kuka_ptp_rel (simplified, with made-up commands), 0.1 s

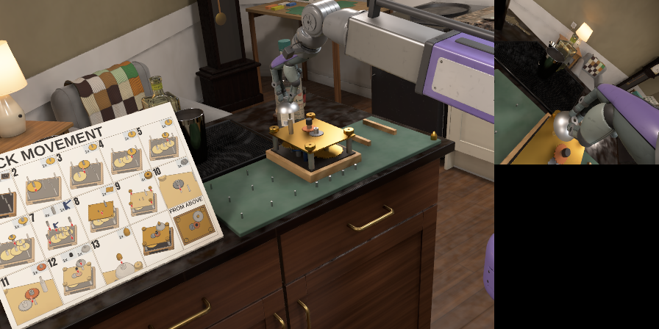R joints -26 101 154 -1 -61 -1, 713 342 188, 6 0 -100, 89 45 6, 8, tips 15 35 122, 24 58 122, 6 58 123, -8 29 64, -17 31 57. Torso joints 710. Base. Camera -411 626 599, 88 -13 -45, -21 -97 -12

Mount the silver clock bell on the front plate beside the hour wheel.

PTP_REL {A1 0.09, A2 -0.08, A3 0.7, A4 0.07, A5 0.09, A6 -0.10}
GRIP(0.0)
